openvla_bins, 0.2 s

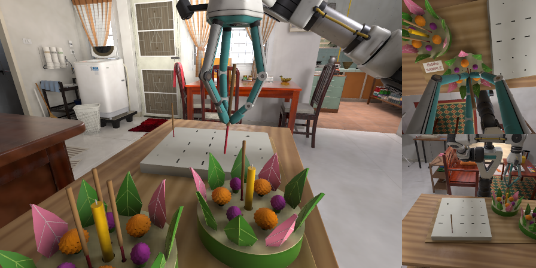R 49 -32 359, 0 94 35, 78 -22 59, 2, tips 0 -7 200, 6 4 201, -7 4 201. Camera 1105, 0 -94 -35

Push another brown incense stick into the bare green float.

138 162 122 129 113 121 0 128 128 128 128 128 128 128 128 128
